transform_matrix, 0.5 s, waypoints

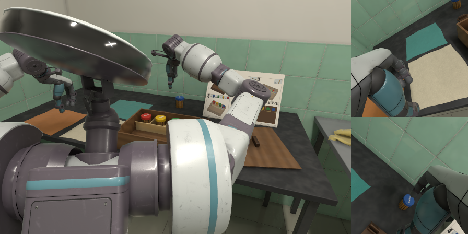R 952 -210 983, 5 0 -100, 98 -20 5, 51, tips 21 9 153, 22 107 155, 9 54 93. L 681 277 958, 0 0 -100, -98 20 0, 48, tips 21 -24 153, 30 -92 154, 6 -92 154. Base. Camera -237 -115 1334, 90 -9 -43, -9 -100 3
right matrix: 0.202 0.978 0.050 0.952 0.979 -0.203 -0.003 -0.210 0.008 0.050 -0.999 0.983; gripper: 0.051; thumb: 0.021 0.009 0.153; index: 0.022 0.107 0.155; middle: 0.009 0.054 0.093
left matrix: -0.198 -0.980 0.002 0.681 -0.980 0.198 0.001 0.277 -0.001 -0.001 -1.000 0.958; gripper: 0.048; thumb: 0.021 -0.024 0.153; index: 0.030 -0.092 0.154; middle: 0.006 -0.092 0.154
base: 0.000 0.000 0.000

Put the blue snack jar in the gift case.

right matrix: 0.384 0.923 0.030 1.065 0.923 -0.384 -0.016 -0.273 -0.003 0.034 -0.999 0.905
left matrix: -0.198 -0.980 0.002 0.681 -0.980 0.198 0.000 0.277 -0.001 -0.001 -1.000 0.958; thumb: 0.021 -0.023 0.153
